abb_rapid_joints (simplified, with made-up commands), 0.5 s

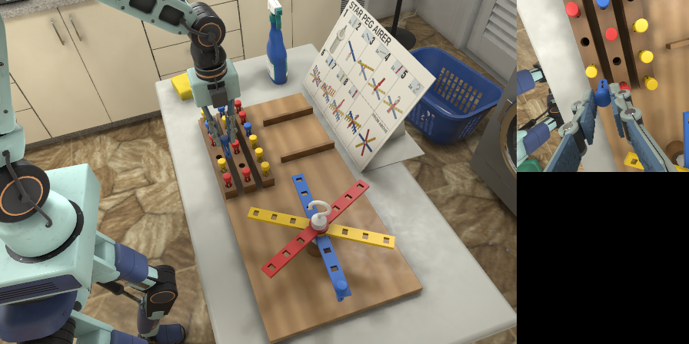R joints -46 19 -24 115 11 48 99, 411 182 186, 0 1 -100, 99 12 0, 19. Torso joints 397. Base. Camera 419 -509 843, 6 65 -76, 98 -18 -8
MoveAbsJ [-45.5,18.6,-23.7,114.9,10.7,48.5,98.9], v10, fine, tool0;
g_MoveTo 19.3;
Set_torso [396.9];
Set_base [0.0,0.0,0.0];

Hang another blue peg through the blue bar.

MoveAbsJ [-31.8,19.1,-27.3,111.6,11.5,52.0,82.9], v300, fine, tool0;
g_MoveTo 0.0;
Set_base [0.0,0.1,0.0];
